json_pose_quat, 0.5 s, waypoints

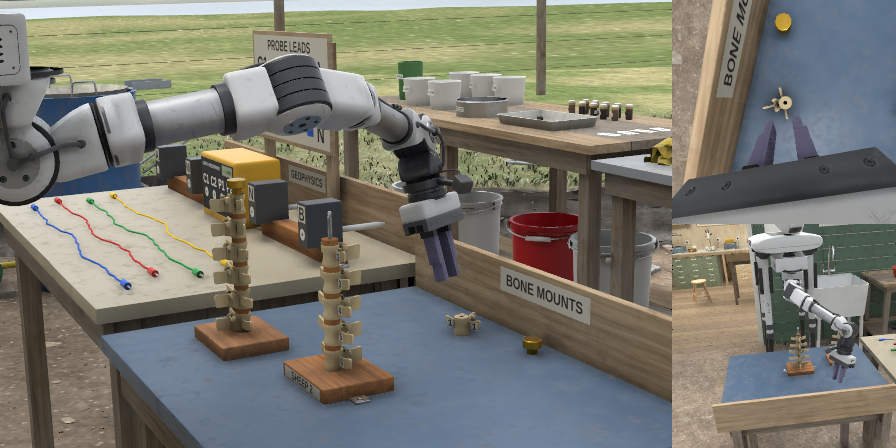R 920 24 100, 10 -25 -96, -93 -37 0, 24. Base. Camera -126 -1349 546, 51 83 -21, 85 -53 -3
{"arm": {"position": [0.920, 0.024, 0.100], "rotation": [0.076, 0.820, -0.556, 0.115], "gripper": 0.024}, "base": [0.000, 0.000, 0.000]}

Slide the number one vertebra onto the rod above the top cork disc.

{"arm": {"position": [0.920, 0.024, 0.020], "rotation": [0.081, 0.817, -0.559, 0.114]}}
